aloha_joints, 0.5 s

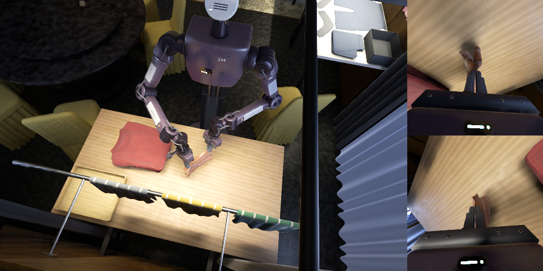R joints 28 26 -49 90 -55 -51 -36, 499 -53 960, 32 21 -93, -57 -74 -36, 3. L joints -3 27 -44 114 -18 -74 29, 370 51 959, 34 -9 -94, 61 78 15, 3. Torso joints 940. Base. Camera 942 78 2265, -45 -5 -89, -20 98 4
[-0.044, 0.466, -0.768, 1.982, -0.322, -1.300, 0.513, 0.03, 0.489, 0.459, -0.849, 1.569, -0.963, -0.883, -0.632, 0.02, 0.940, 0.000, 0.000, 0.000]

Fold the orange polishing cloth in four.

[0.067, 0.527, -0.784, 1.983, -0.440, -1.271, 0.347, 0.05, 0.366, 0.559, -0.804, 1.737, -0.751, -0.923, -0.497, 0.05, 0.940, 0.000, 0.000, 0.000]
